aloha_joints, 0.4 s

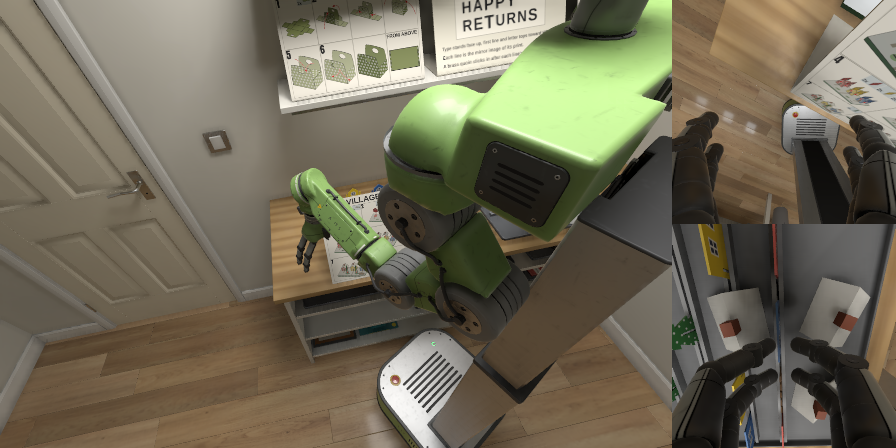R joints 83 11 38 39 146 107 -90, 137 -679 79, 0 1 -100, -89 46 0, 14, tips 18 -15 146, 18 15 146, -18 15 147, -18 -15 147. L joints 4 -42 84 69 55 -142 142, 404 218 219, 0 0 -100, 0 -100 0, 126, tips 18 74 147, 18 -74 147, -18 -74 147, -18 74 147. Torso joints 842. Base. Camera -109 474 932, 59 -36 -73, -61 -79 -10
[0.067, -0.739, 1.458, 1.198, 0.967, -2.477, 2.470, 1.00, 0.018, 0.074, 0.147, 0.018, -0.074, 0.147, -0.018, -0.074, 0.147, -0.018, 0.074, 0.147, 1.457, 0.188, 0.667, 0.677, 2.554, 1.865, -1.567, 0.11, 0.018, -0.015, 0.146, 0.018, 0.015, 0.146, -0.018, 0.015, 0.147, -0.018, -0.015, 0.147, 0.842, 0.000, 0.000, 0.000]

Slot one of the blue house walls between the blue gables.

[0.066, -0.739, 1.458, 1.198, 0.966, -2.477, 2.471, 1.00, 0.018, 0.074, 0.147, 0.018, -0.074, 0.147, -0.018, -0.074, 0.147, -0.018, 0.074, 0.147, 1.457, 0.181, 0.664, 0.684, 2.558, 1.852, -1.560, 0.11, 0.018, -0.015, 0.146, 0.018, 0.015, 0.146, -0.018, 0.015, 0.147, -0.018, -0.015, 0.147, 0.842, 0.000, 0.000, 0.000]
